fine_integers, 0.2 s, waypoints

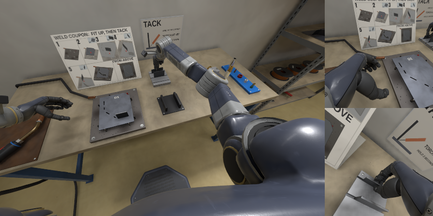R 754 -182 41, 0 0 -100, 100 -1 0, 0, tips 15 39 124, 24 53 126, 6 53 125, -10 40 60, -21 40 54. L 490 302 104, 2 -60 -80, -100 -4 0, 64, tips 15 -7 124, 21 -86 126, 4 -86 125, -12 -87 122, -27 -89 109. Base. Camera 104 -20 509, 56 -17 -81, -29 -96 0
75395,-18202,4061,-22299,-22119,40,0,1500,3891,12449,2365,5272,12605,611,5341,12456,-965,4032,5994,-2110,3996,5401,48959,30250,10436,18928,-18140,6337,6425,1503,-711,12427,2080,-8643,12569,394,-8628,12525,-1233,-8716,12166,-2743,-8856,10922,0,0,0

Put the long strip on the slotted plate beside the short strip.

75395,-18202,9061,-22289,-22139,38,0,1626,5503,11872,2156,4308,12244,531,4779,12210,-965,4132,5694,-2110,4096,5201,48910,30231,10461,18946,-18241,6213,6335,1665,-593,12426,2075,-8623,12569,383,-8570,12538,-1287,-8673,12114,-2757,-8799,10939,-5,1,-3
